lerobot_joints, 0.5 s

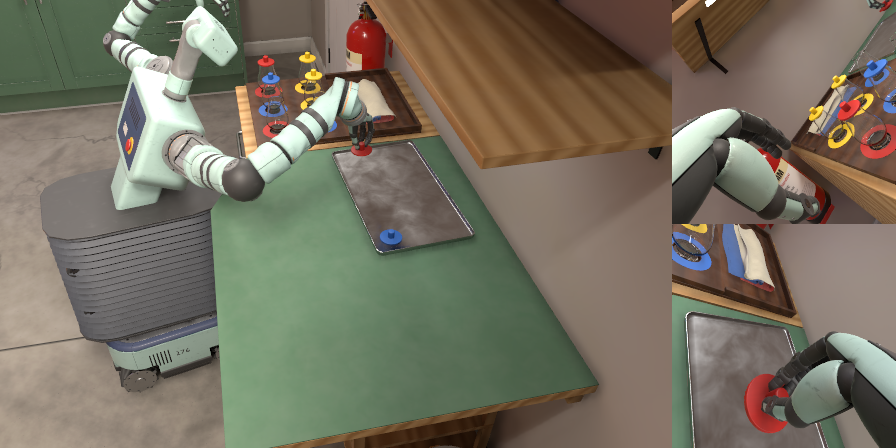R joints 67 114 -15 97 147 -87 14, 551 -387 144, 0 -1 -100, 85 52 0, 8, tips 13 29 104, 17 47 105, 3 51 105. L joints 145 143 -70 117 162 -89 9, 395 387 222, 34 -25 -91, -73 53 -42, 52, tips 13 -7 105, 18 -71 106, 4 -72 106. Torso joints 30. Base. Camera 3 -1502 943, 30 70 -65, 92 -40 0
{"right_j1.pos": 66.8, "right_j2.pos": 113.7, "right_j3.pos": -15.4, "right_j4.pos": 97.3, "right_j5.pos": 147.0, "right_j6.pos": -87.2, "right_j7.pos": 13.8, "right_grip.pos": 10, "right_thumb_x.pos": 13.0, "right_thumb_y.pos": 28.9, "right_thumb_z.pos": 104.3, "right_index_x.pos": 17.0, "right_index_y.pos": 47.5, "right_index_z.pos": 105.1, "right_middle_x.pos": 2.9, "right_middle_y.pos": 51.1, "right_middle_z.pos": 104.6, "left_j1.pos": 144.9, "left_j2.pos": 142.7, "left_j3.pos": -70.4, "left_j4.pos": 117.3, "left_j5.pos": 162.5, "left_j6.pos": -88.6, "left_j7.pos": 9.4, "left_grip.pos": 64, "left_thumb_x.pos": 12.5, "left_thumb_y.pos": -7.1, "left_thumb_z.pos": 104.6, "left_index_x.pos": 17.9, "left_index_y.pos": -71.4, "left_index_z.pos": 105.9, "left_middle_x.pos": 3.5, "left_middle_y.pos": -71.6, "left_middle_z.pos": 105.6, "t1.pos": 29.9, "forward.pos": 0.0, "left.pos": 0.0, "turn_left.pos": 0.0}

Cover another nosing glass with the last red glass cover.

{"right_j1.pos": 86.6, "right_j2.pos": 98.8, "right_j3.pos": -18.5, "right_j4.pos": 108.4, "right_j5.pos": 146.7, "right_j6.pos": -101.1, "right_j7.pos": 30.6, "right_grip.pos": 0, "right_thumb_x.pos": 14.4, "right_thumb_y.pos": 38.3, "right_thumb_z.pos": 101.3, "right_index_x.pos": 17.2, "right_index_y.pos": 41.8, "right_index_z.pos": 103.3, "right_middle_x.pos": 3.7, "right_middle_y.pos": 48.3, "right_middle_z.pos": 103.7, "left_j1.pos": 144.9, "left_j2.pos": 142.7, "left_j3.pos": -70.4, "left_j4.pos": 117.3, "left_j5.pos": 162.5, "left_j6.pos": -88.7, "left_j7.pos": 9.4, "left_grip.pos": 64, "left_thumb_x.pos": 12.6, "left_thumb_y.pos": -6.8, "left_thumb_z.pos": 104.6, "left_index_x.pos": 17.9, "left_index_y.pos": -71.5, "left_index_z.pos": 105.9, "left_middle_x.pos": 3.6, "left_middle_y.pos": -71.8, "left_middle_z.pos": 105.6, "t1.pos": 29.8, "forward.pos": 0.0, "left.pos": -0.1, "turn_left.pos": 0.0}
